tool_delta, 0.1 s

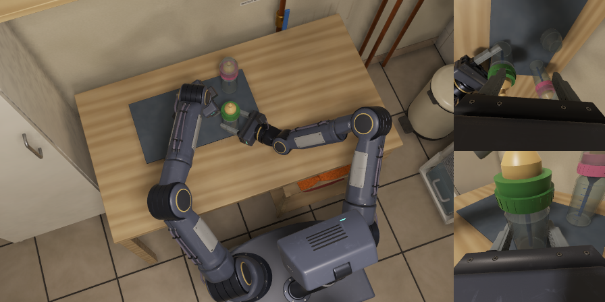R -12 1596 671, -83 26 49, 51 0 86, 59. L -77 1472 682, 15 92 36, -54 -23 81, 84. Base. Camera 1659, -1 95 33, 100 1 0

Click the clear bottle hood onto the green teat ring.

R500500500500500500490 L513509508497491451500 B500500500
